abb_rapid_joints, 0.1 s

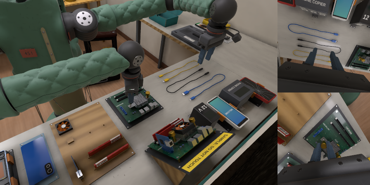R joints 99 -3 -88 98 -81 90 -152, 542 328 77, -1 0 -100, -96 28 1, 19. L joints 52 100 -36 111 101 -102 28, 519 689 170, 0 0 -100, 22 -98 0, 44. Torso joints 510. Camera 975 165 583, -64 29 -71, 39 92 3
T_ROB_R: MoveAbsJ [98.6,-3.2,-88.2,98.4,-81.4,89.9,-151.7], vmax, fine, tool0;
T_ROB_R: g_MoveTo 18.5;
T_ROB_L: MoveAbsJ [51.5,99.8,-36.1,111.3,101.4,-102.1,28.3], vmax, fine, tool0;
T_ROB_L: g_MoveTo 43.6;
Set_torso [510.4];

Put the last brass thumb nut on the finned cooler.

T_ROB_R: MoveAbsJ [98.6,-3.2,-88.3,98.4,-81.4,89.8,-151.7], vmax, fine, tool0;
T_ROB_R: g_MoveTo 12.6;
